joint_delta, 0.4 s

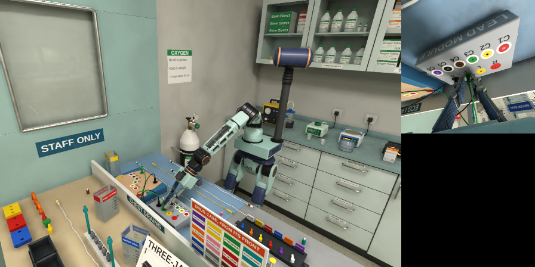R joints -25 64 -33 71 27 14 6, 819 20 920, 63 -19 -75, 22 97 -7, 19. Torso joints 400. Base. Camera 1354 719 1621, -69 -63 -36, -69 72 3

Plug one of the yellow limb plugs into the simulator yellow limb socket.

R479454494552493497496500 B500500500
